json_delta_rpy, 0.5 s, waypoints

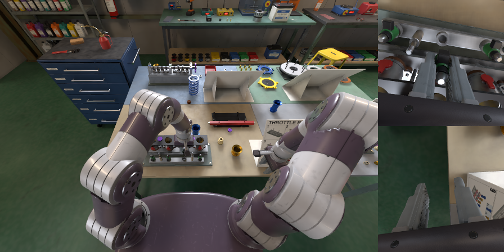R 288 -365 935, 0 1 -100, 99 12 0, 38. L 401 24 894, -1 1 -100, 0 100 1, 20. Base. Head 0 52. Camera 17 -2 1604, 61 0 -79, 0 -100 0

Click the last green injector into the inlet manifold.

{"right": {"position": {"x": -0.3, "y": 0.1, "z": 0.0}}, "left": {"position": {"x": -0.2, "y": 0.4, "z": -31.8}, "rotation": {"roll": -0.3, "pitch": -0.3, "yaw": 0.1}, "grip": 0.00}, "head": {"pan": 0.1, "tilt": 0.0}}
